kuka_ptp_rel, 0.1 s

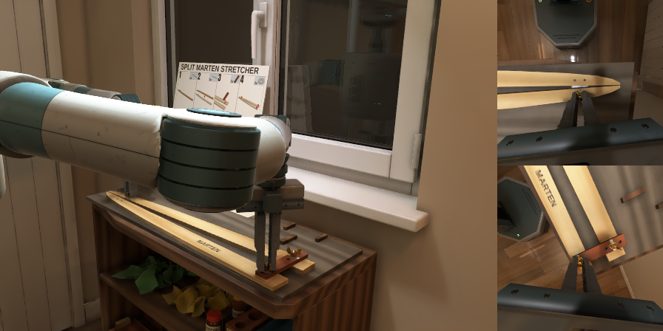R joints 74 81 -81 117 -95 85 -20, 462 -487 51, 0 0 -100, 83 -56 0, 12. L joints 82 33 -90 116 -98 89 -90, 517 112 41, 0 0 -100, -12 99 0, 12. Torso joints 711. Base. Camera -118 -1000 453, 69 68 -25, 70 -71 1

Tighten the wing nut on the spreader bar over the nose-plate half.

R: PTP_REL {A1 -0.56, A2 -0.04, A3 0.62, A4 0.06, A5 -0.07, A6 0.13, A7 12.04}
R: GRIP(0.0)
L: GRIP(0.0)
